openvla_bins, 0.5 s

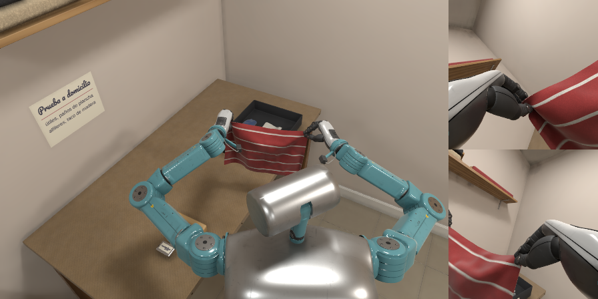R 308 -62 1248, -52 3 85, 5 -100 7, 0, tips 13 40 125, 19 47 124, 5 49 126. L 20 -103 1315, 17 8 98, -11 99 -6, 0, tips 17 -42 124, 22 -55 125, 4 -52 126. Base. Camera 2006, -6 -73 -68

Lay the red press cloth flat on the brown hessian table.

100 126 154 123 137 134 0 128 128 128 128 128 128 128 128 128 103 108 172 123 138 136 0 128 128 128 128 128 128 128 128 128 128 128 128
